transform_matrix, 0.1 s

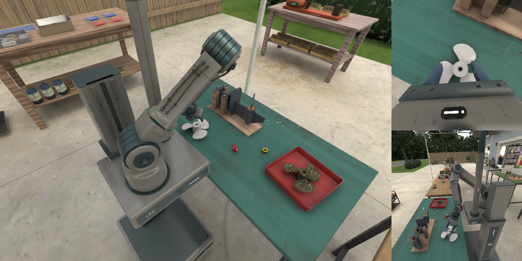R -150 406 854, -25 44 -86, 87 49 0, 70. Base. Camera 495 -120 1590, -55 45 -71, 64 76 -1
matrix: -0.425 0.871 -0.247 -0.150 0.753 0.492 0.437 0.406 0.502 0.000 -0.865 0.854; gripper: 0.070
base: 0.000 0.000 0.000

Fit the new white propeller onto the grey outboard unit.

matrix: -0.425 0.871 -0.247 -0.146 0.753 0.492 0.437 0.405 0.502 0.000 -0.865 0.848
